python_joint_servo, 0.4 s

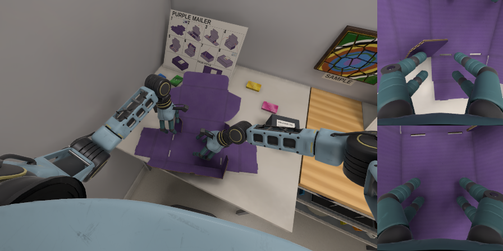R joints 67 22 -114 82 99 -26 46, 413 36 848, -2 58 -82, 100 3 0, 62, tips 19 -39 131, 19 39 131, -19 38 131, -19 -37 130. L joints 24 20 -27 85 39 -99 30, 464 175 891, -9 -16 -98, -99 -7 10, 44, tips 19 30 131, 19 -30 131, -19 -30 131, -19 30 131. Torso joints 829. Base. Head 13 59. Camera 116 17 1514, 50 12 -86, 23 -97 0
right.servo_j([1.170, 0.388, -1.988, 1.426, 1.728, -0.450, 0.796])
right.gripper.move(0.062)
right.move_thumb(0.019, -0.039, 0.131)
right.move_index(0.019, 0.039, 0.131)
right.move_middle(-0.019, 0.038, 0.131)
right.move_ring(-0.019, -0.037, 0.130)
left.servo_j([0.414, 0.354, -0.467, 1.490, 0.674, -1.730, 0.520])
left.gripper.move(0.044)
left.move_thumb(0.019, 0.030, 0.131)
left.move_index(0.019, -0.030, 0.131)
left.move_middle(-0.019, -0.030, 0.131)
left.move_ring(-0.019, 0.030, 0.131)
torso.move(0.829)
base.move(0.000, 0.000, 0.000)
head.move(0.235, 1.027)

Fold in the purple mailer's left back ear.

right.servo_j([1.148, 0.382, -1.989, 1.407, 1.728, -0.438, 0.777])
right.move_middle(-0.019, 0.040, 0.132)
right.move_ring(-0.019, -0.041, 0.132)
left.servo_j([0.461, 0.290, -0.505, 1.386, 0.645, -1.685, 0.518])
left.gripper.move(0.042)
left.move_index(0.019, -0.028, 0.130)
torso.move(0.828)
